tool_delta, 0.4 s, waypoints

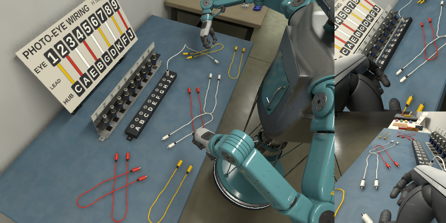R 243 819 1052, 45 82 -36, -62 0 -78, 15, tips 18 26 106, 18 68 108, 6 44 74. L 120 715 370, 0 100 0, 59 0 -81, 14, tips 17 -26 107, 17 -68 107, 6 -43 75. Base. Camera 909, 0 80 60, 100 0 0

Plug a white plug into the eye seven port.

R474483540474501536501i500500500m500500499 L500500500500500500499t500500500i500500500m500500500 B500500500
